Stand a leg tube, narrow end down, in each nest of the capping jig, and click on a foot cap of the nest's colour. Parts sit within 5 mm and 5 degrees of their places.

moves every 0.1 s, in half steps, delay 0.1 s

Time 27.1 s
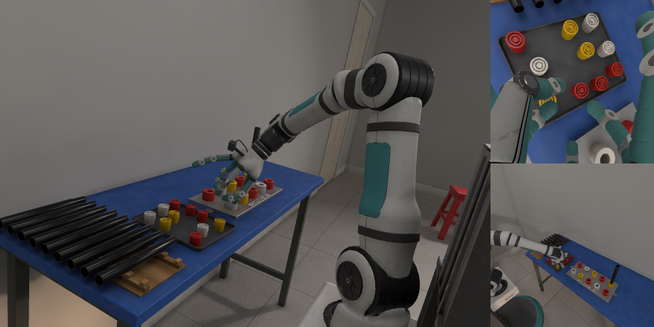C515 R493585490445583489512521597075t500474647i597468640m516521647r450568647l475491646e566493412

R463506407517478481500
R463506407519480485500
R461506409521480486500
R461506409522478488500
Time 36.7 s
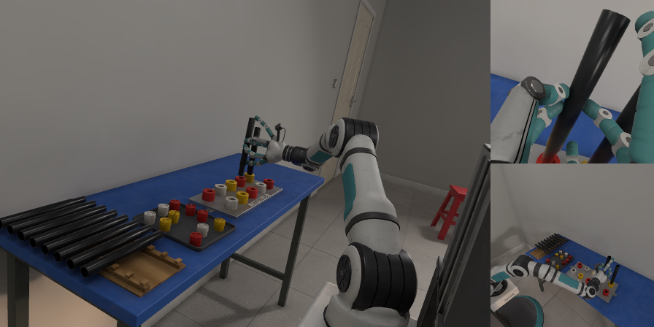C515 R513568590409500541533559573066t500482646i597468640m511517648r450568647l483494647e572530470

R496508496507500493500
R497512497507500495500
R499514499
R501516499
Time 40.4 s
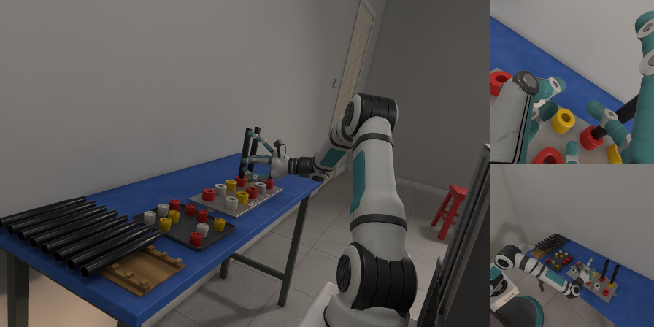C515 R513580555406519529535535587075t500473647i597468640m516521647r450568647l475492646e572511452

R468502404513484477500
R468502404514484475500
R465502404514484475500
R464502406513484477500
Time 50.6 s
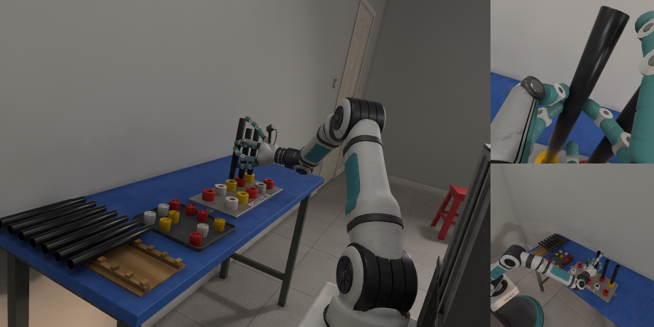C515 R504568573409501541534558574066t500482646i597468640m512517647r450568647l483494647e568517459

R497512497
R500514497499500499500
R501516499
R501516499
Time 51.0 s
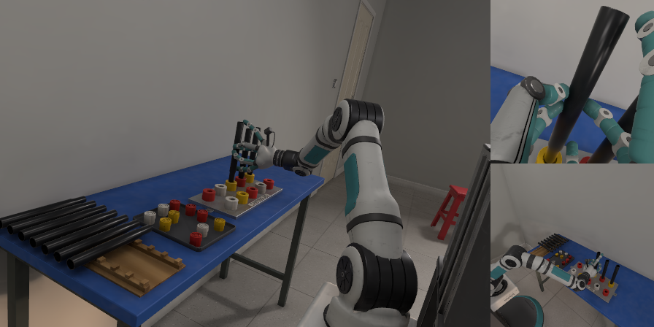C515 R504572573409504540535558573066t500482646i597468640m512517647r450568647l483494647e568518460

R500520497
R501526496
R501526496
R501522499
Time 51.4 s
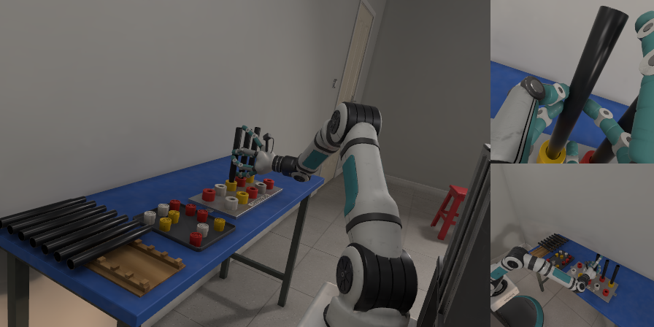C515 R504578573409504540535558573066t500482646i597468640m512517647r450568647l483494647e568520462

R500512497
hold
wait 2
Rt500490500m504506500l492498500
Rt500487499
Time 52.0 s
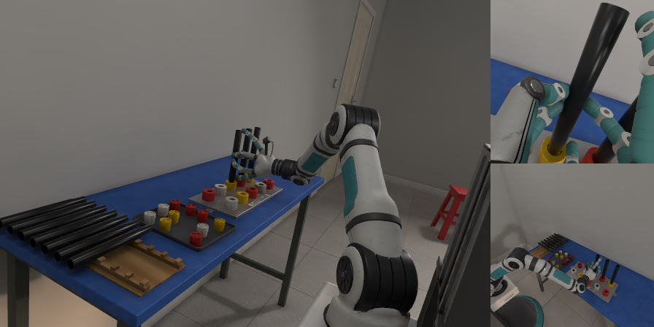C515 R504580573409504540535558574066t500481646i597468640m513516647r450568647l484493646e568521463

Rt500488497m504507499l492498499
Rt500495500m503505500l492498500
Rt500502501m500501500l497500500
Rt500504502l499501501
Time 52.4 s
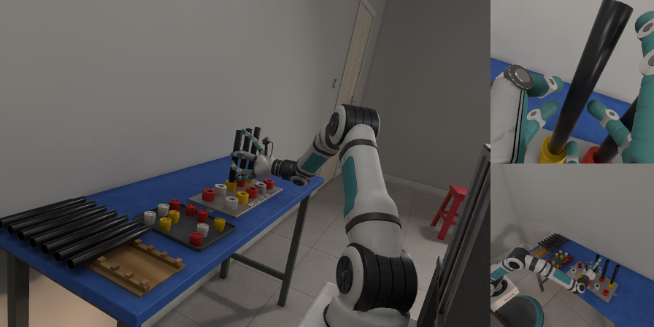C515 R503580573409504540535558573079t500469644i597468640m517522646r450568647l475490646e568521463

Rt500504502m498499500
Rt500502501
hold
hold
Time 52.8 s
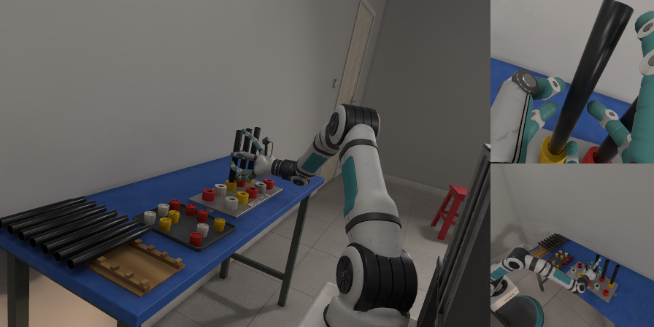C515 R503580573409504540535558573076t500473647i597468640m516521647r450568647l475492647e568521463

hold
hold
hold
R521494486
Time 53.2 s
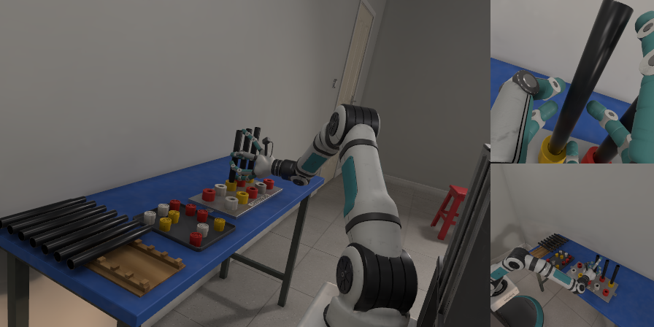C515 R503580573409504540535558573075t500473647i597468640m516521647r450568647l475492647e568521463

R538490470501498499500
R541488440507494490500
R532490413512488481500
R515492400516484477500
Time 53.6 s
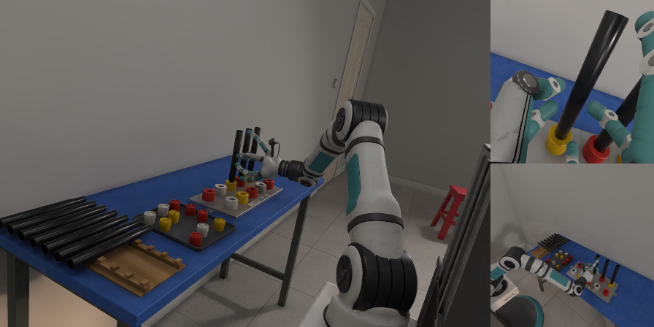C515 R511579563408508538536554576075t500473647i597468640m516521647r450568647l475492647e571513455

R496496397517482475500
R480498396516482474500
R472500397517482472500
R465502398517482472500
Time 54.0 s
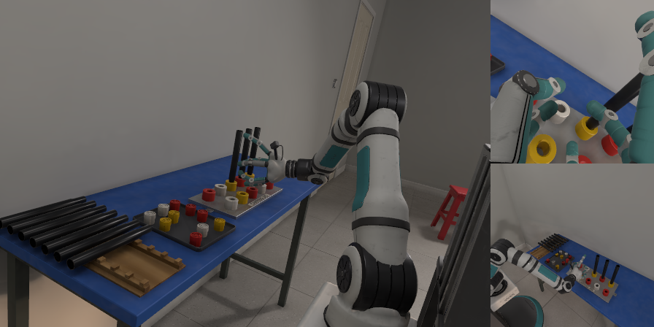C515 R509579541407521528535537586075t500473647i597468640m516521647r450568647l475492647e571503440

R462504401517482472500
R458504403514482472500
R457504405514482472500
R454504408516482474500
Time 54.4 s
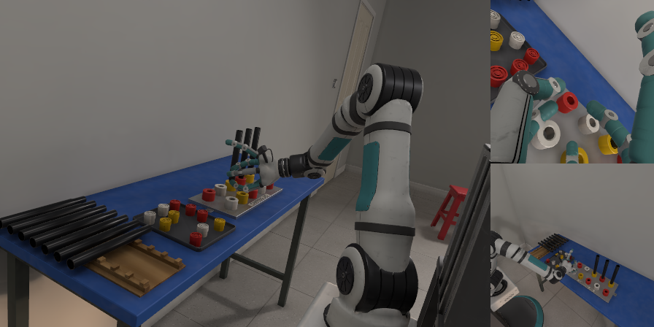C515 R500581519410538520529519594075t500473647i597468640m516521647r450568647l475492647e568496423

R451504408516482474500
R451506408516482474500
R450506409516482474500
R449506411516482474500
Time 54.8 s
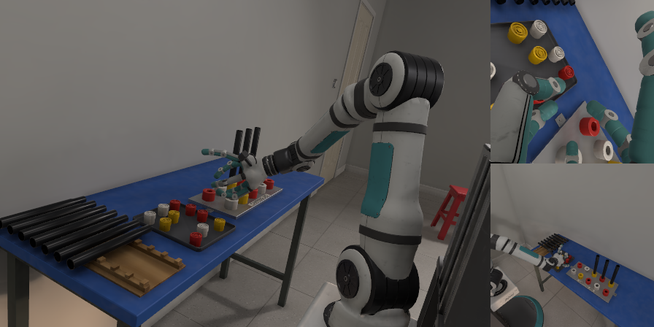C515 R491583501416552515520504598075t500473647i597468640m516521647r450568647l475492647e568493411

R447506412516482474500
R446508411516484474500
R444508412516484474500
R443508414516482474500
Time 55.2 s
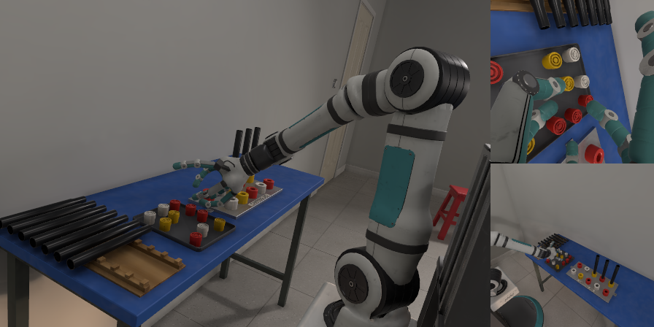C515 R477585478428568512505487599075t500473647i597468640m516521647r450568647l475492647e573491397

R443508414516482474500
R443508417516484474500
R443508419514484475500
R443512419514484475500
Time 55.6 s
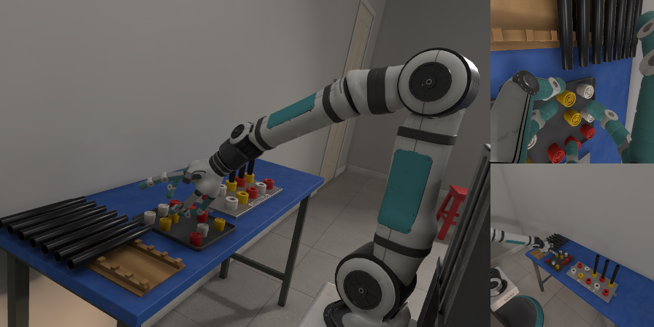C515 R465588459442580514488475596075t500473647i597468640m516521647r450568647l475492647e573491396

R443512419514484475500
R442514421514484475500
R441516422514484475500
R448516435512486481500
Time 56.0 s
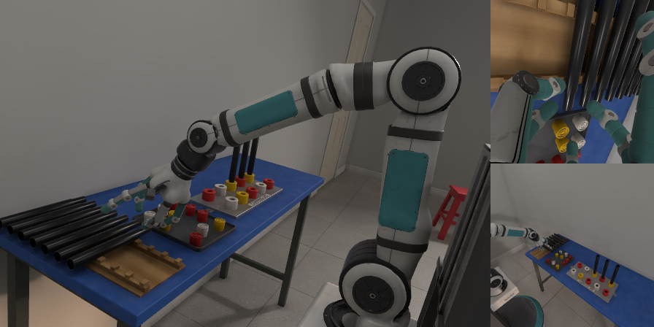C515 R452591441456588517471468590075t500473647i597468640m516521647r450568647l475492647e564492399

R459516453508492488500
R477510474503496494500
hold
hold
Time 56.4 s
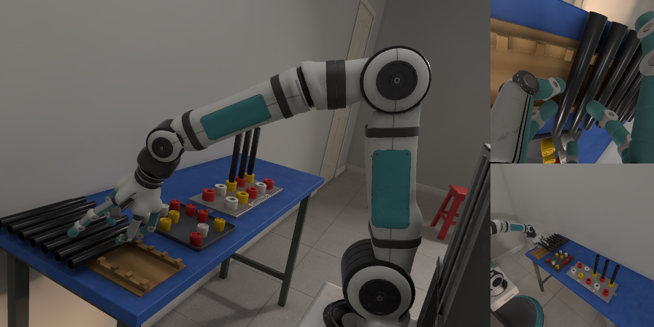C515 R444594432463591520463466587075t500473647i597468640m516521647r450568647l475492647e557493400

hold
hold
hold
R504498504
hold
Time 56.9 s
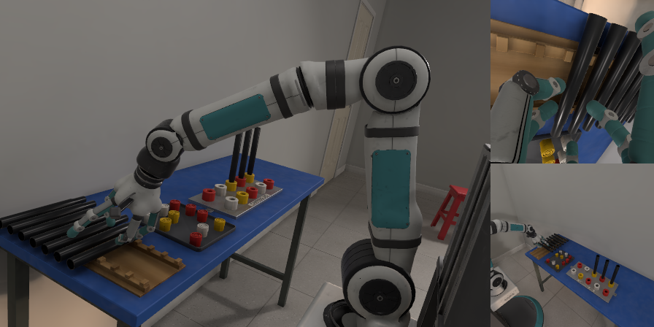C515 R444594432463591519463467587075t500473647i597468640m516521647r450568647l475492647e557493400

hold
R500502503
R493520505501500501500
R485536508503500500500
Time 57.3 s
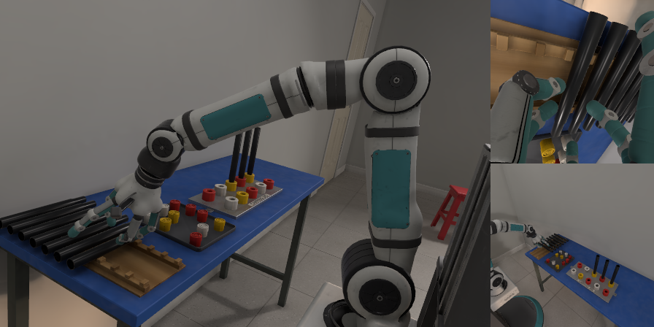C515 R444595433463591519463466587075t500473647i597468640m516521647r450568647l475492647e556493400

R483544509
R483542509
R488532508
R492520506
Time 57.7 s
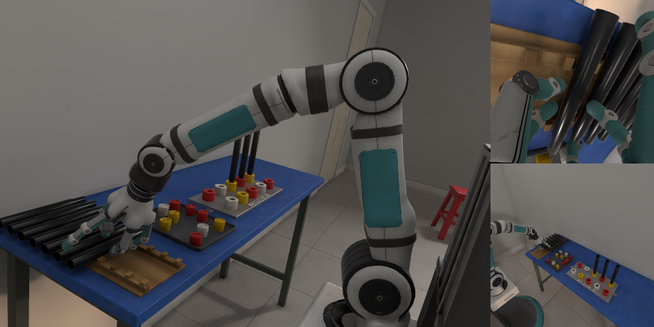C515 R440605434463591520463466586075t500473647i597468640m516521647r450568647l475492647e547495402

hold
R501500501
hold
hold
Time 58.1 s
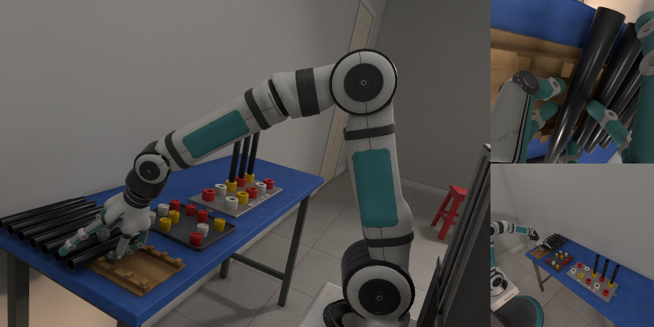C515 R439607435463591520463466586075t500473647i597468640m516521647r450568647l475492647e546496403

Rt500508500m495493500l508503500
hold
hold
Rt500503500
Rt500504499m496495498l504501499
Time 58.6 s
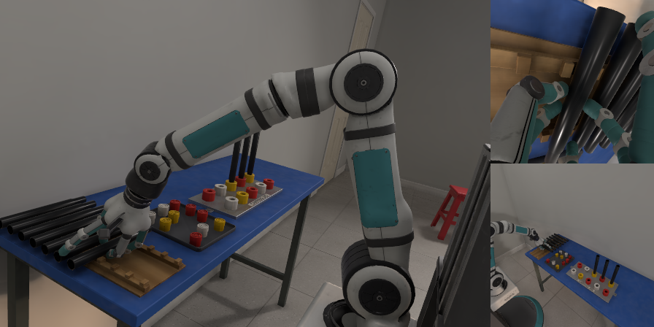C515 R439607435463591520463466586068t500480647i597468640m513517648r450568647l481494647e546496403

Rt500506498m494493496l505502498
Rt500506498m492490495l506502498
Rt500506497m491488493l506502497
Rm491486492l507502497
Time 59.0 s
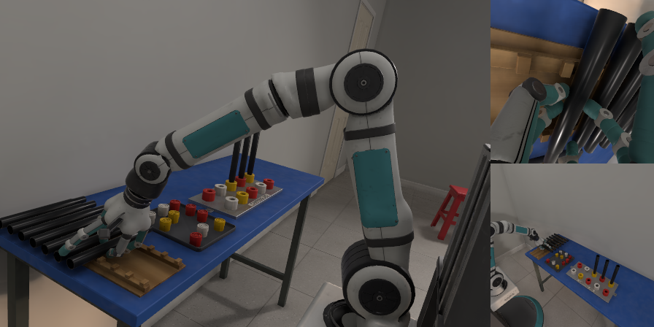C515 R439607435463591520463466586066t500482647i597468640m512518648r450568647l482494647e546496403

Rm491485491l507503497
hold
hold
R506472508497500503500
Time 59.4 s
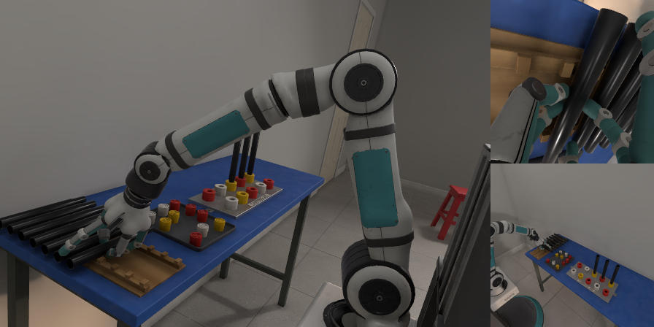C515 R439607435463591520463466586066t500482647i597468640m512517648r450568647l483494647e546496403

R511446518496502507500
R519430536491508516500
R527430554484514523500
R535434569482516526500
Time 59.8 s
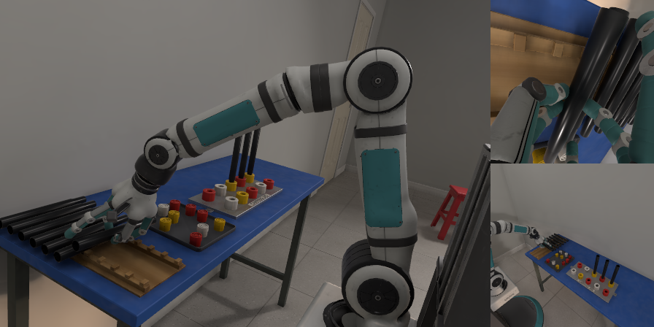C515 R441597439458589518468467589066t500482647i597468640m512517648r450568647l483493647e554494402

R540444579482516526500
R541452583482516526500
R541460583480516528500
R543464584482516529500
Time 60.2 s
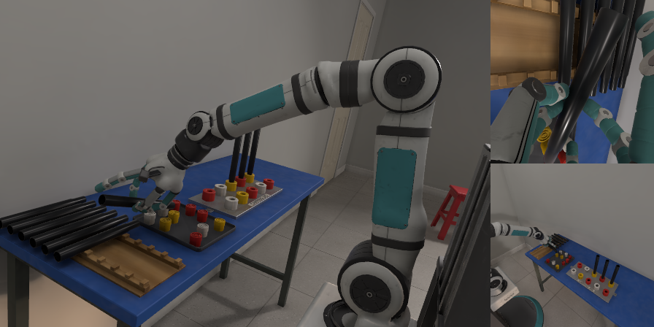C515 R450583458440580511487477596066t500482647i597468640m512517648r450568647l483493647e566492401

R543468587483516528500
R543470587482516526500
R543474587482516526500
R543476587483518528500
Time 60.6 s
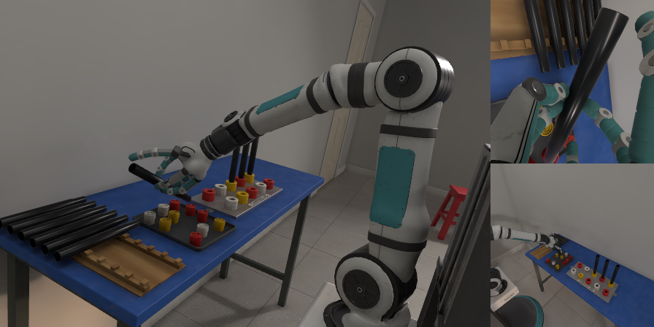C515 R457577474427568509501488599066t500482647i597468640m512517648r450568647l483493647e567492402

R543478587482518529500
R543480587480516528500
R543482590482516526500
R543484590483516528500
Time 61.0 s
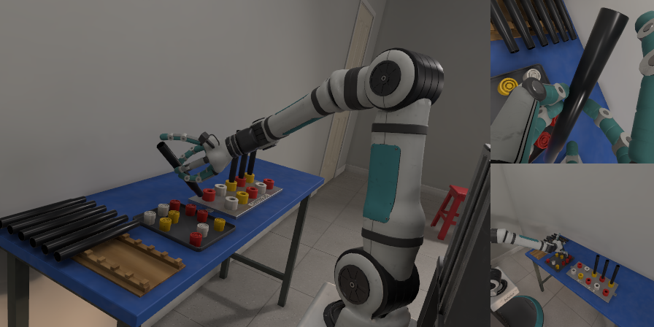C515 R468571496414551510516507599066t500482647i597468640m512517648r450568647l483493647e565493412

R543486587483516528500
R543488587482516526500
R544488588480518528500
R544490588482518529500
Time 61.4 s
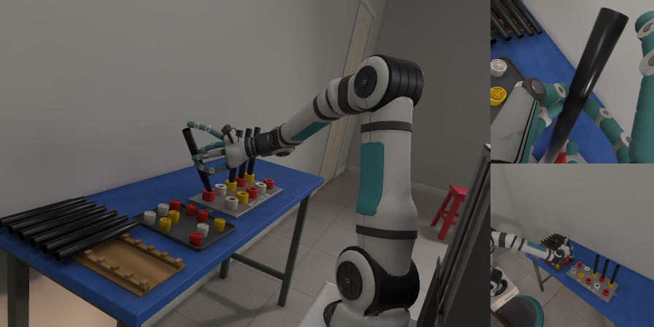C515 R477568517407534515524525594066t500482647i597468640m512517648r450568647l483494647e564497425

R543492587483516528500
R541494588483516528500
R541496588483516528500
R543500587482518526500
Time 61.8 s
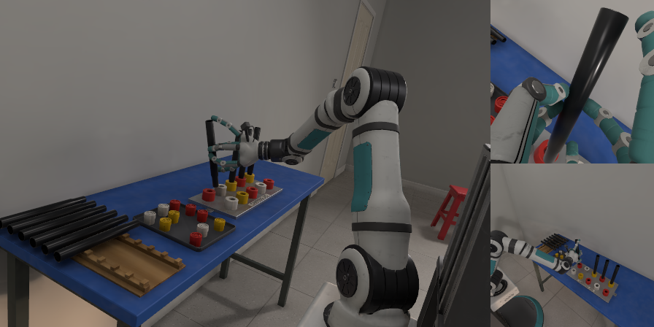C515 R486566537404516523528543586066t500482647i597468640m512517648r450568647l483494647e564503440

R543504584482516526500
R535508569487512521500
R525510550492508512500
R513504525
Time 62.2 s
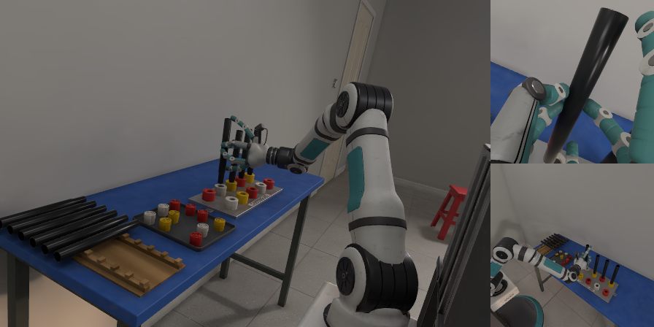C515 R495567554405503531527558577066t500482647i597468640m512517648r450568647l483494647e566510451

hold
R500498497501502501500
hold
hold
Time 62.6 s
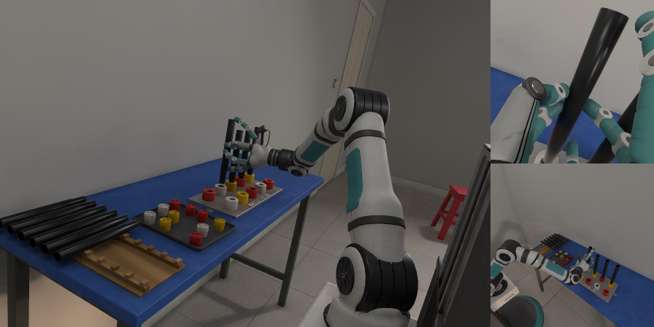C515 R496568557406502533528559576066t500482647i597468640m512517648r450568647l483494647e566511452

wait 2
R501496496
R500496494
hold
R500496497
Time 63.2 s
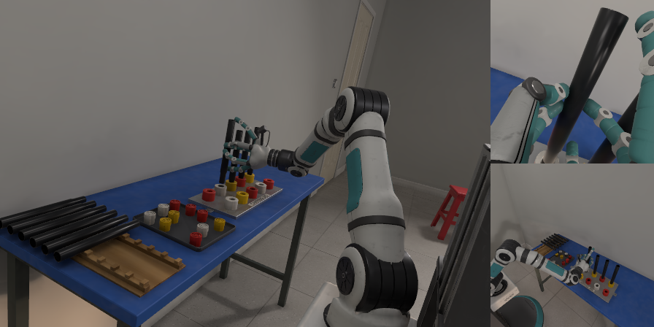C515 R495568556406502533528559576066t500482647i597468640m512517648r450568647l483494647e566511451

hold
hold
R500504497501498499500
R497512497504498498500
R499516499
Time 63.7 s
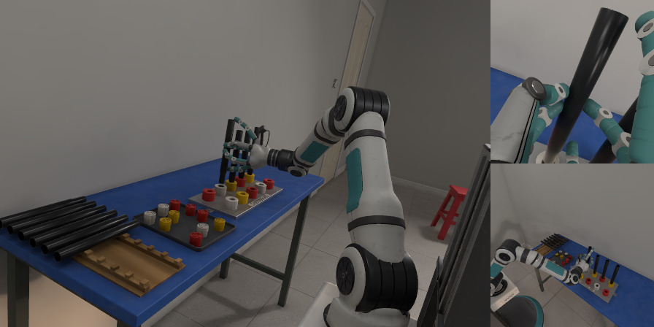C515 R495569556405502532527558577066t500482647i597468640m512517648r450568647l483494647e566511452

R500516497
R500516497
R500516497
R501522499
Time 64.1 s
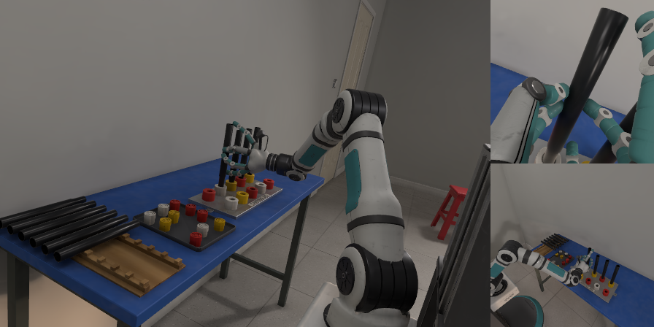C515 R495573556405502532527557577066t500482647i597468640m512517648r450568647l483493647e565513454

R501526499
R501526499
R501522496
R501512496
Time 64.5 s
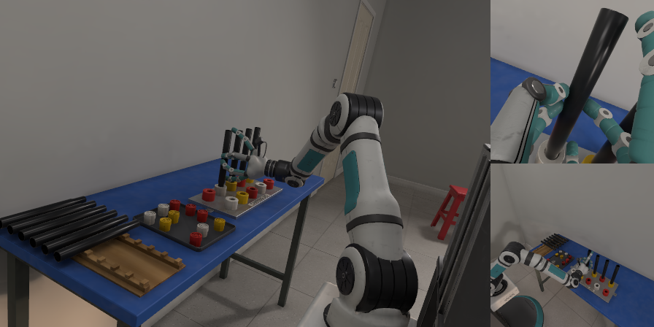C515 R495579556405502532527557577066t500482647i597468640m512517648r450568647l483493647e565515456

hold
hold
hold
R501502499t500487500m504506500l492498500
Rt500489497m505507500
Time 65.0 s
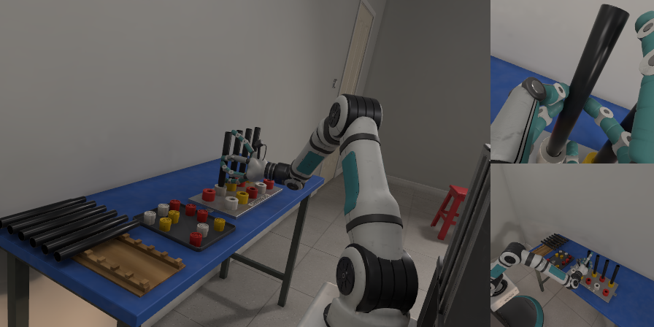C515 R495580556405502532527557578067t500480647i597468640m514515647r450568647l484492647e565515457

Rt500489497m504507500
Rt500496499l492498500
Rt500501502m499501500l496500500
Rt500503502l498501500
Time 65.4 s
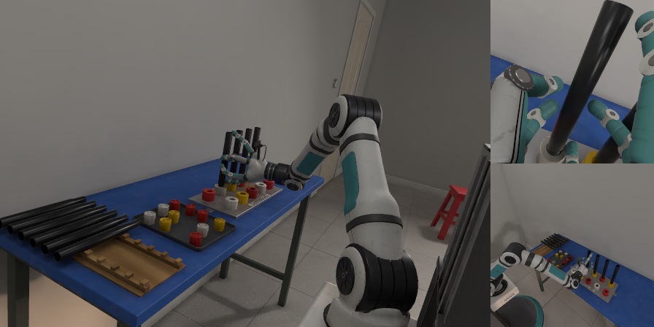C515 R495580556405502532527557577079t500470645i597468640m517522647r450568647l474490647e565516457

Rt500503502
Rt500502501l501501500
Rm499500499
hold
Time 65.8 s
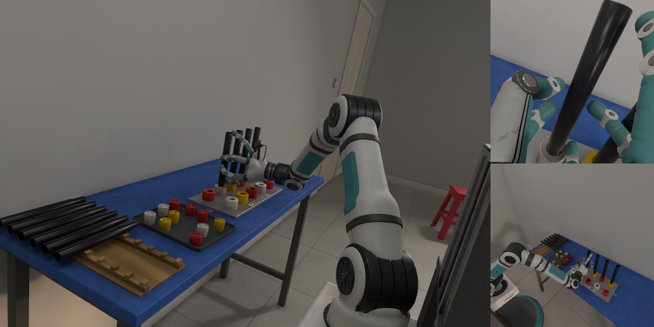C515 R495580556405502532527557577076t500473647i597468640m516521647r450568647l475491647e565515457

hold
hold
hold
hold
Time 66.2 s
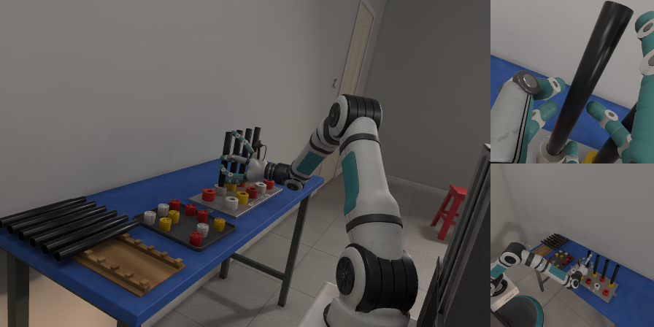C515 R495580556405502532527557577075t500473647i597468640m515521646r450568647l475491647e565515457

R518494489
R538490475501498499500
R545484449505494491500
R541478424510490482500
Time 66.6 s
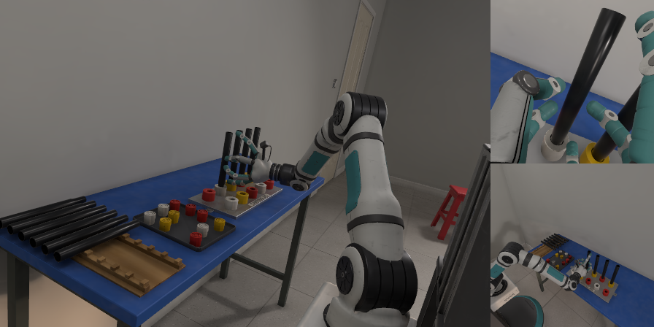C515 R501579550405504531528555579076t500473647i597468640m515521646r450568647l475491647e568512453

R522478407516486477500
R502482402518484474500
R485484403518484474500
R475484402518484474500
